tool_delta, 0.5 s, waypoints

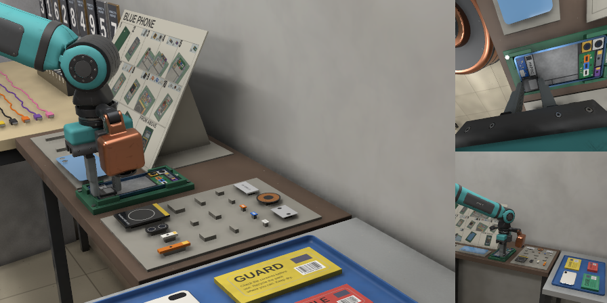R -244 468 1149, 0 100 0, 88 0 48, 30. Camera 504, -2 34 94, 100 6 0

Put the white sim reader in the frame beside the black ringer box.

R500499499499500500515
